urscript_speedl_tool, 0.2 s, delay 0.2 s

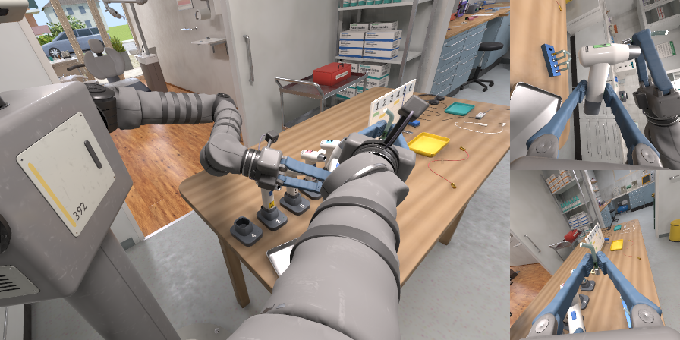R 232 243 453, 50 13 86, 83 21 -52, 6. L 123 342 422, 93 27 -24, 12 -86 -50, 32. Camera 1392, -7 56 83, 99 12 0

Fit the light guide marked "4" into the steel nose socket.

speedl(in_tool([-0.055, -0.026, 0.025, 0.04, -0.03, 0.05]), a=5) # right
rq_move(255) # right
speedl(in_tool([-0.001, -0.001, 0.016, 0.08, -0.01, -0.16]), a=5) # left
rq_move(209) # left
